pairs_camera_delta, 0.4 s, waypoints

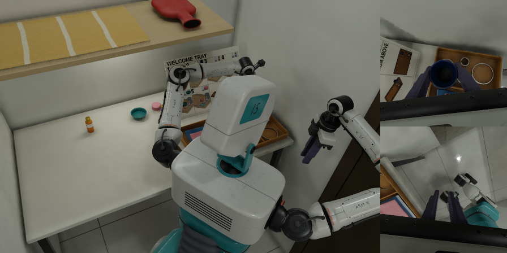R 436 116 1189, -18 70 69, -11 68 -72, 25. L 310 -141 1548, 30 45 84, 69 51 -51, 63. Base. Camera 1085, 3 -73 -69

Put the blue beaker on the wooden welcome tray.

R: position x=+0 y=+0 z=+0 rotation rx=+0.0 ry=-0.1 rz=+0.1 | L: position x=+23 y=+15 z=+36 rotation rx=+0.5 ry=+0.2 rz=-0.2 grip=-10 | base forward=+0 left=+0 turn_left=+0.0
